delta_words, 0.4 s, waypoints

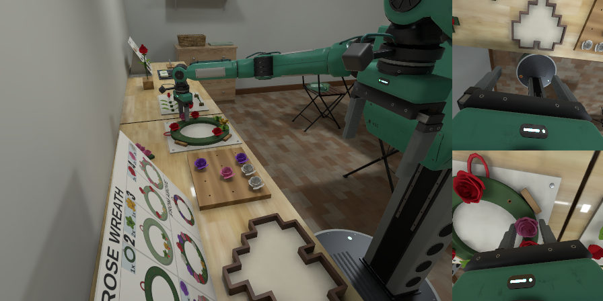R -201 472 1121, 0 100 0, -57 0 82, 49. L 237 194 339, 0 100 0, -22 0 98, 110. Camera 520, 0 51 86, 100 -1 0

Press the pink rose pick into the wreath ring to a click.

R up 14 tipaway 0 open 5 L right 0 tipaway 0
